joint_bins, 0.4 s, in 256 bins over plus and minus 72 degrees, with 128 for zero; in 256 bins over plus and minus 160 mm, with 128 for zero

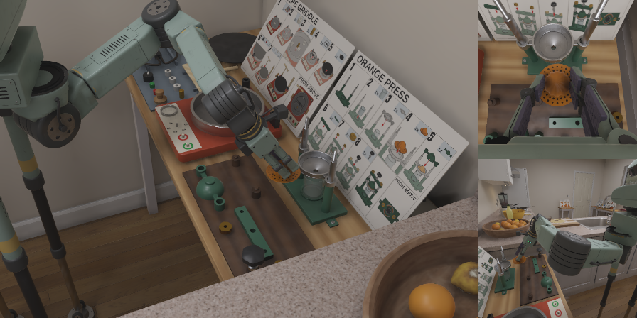R joints -42 108 83 119 105 90 -94, 748 -108 158, 56 15 -82, 26 -96 0, 41. Torso joints 607. Base. Camera 529 -994 947, 10 75 -65, 99 -12 1

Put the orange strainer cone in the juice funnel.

130 127 130 107 129 122 147 79 127 128 128 128
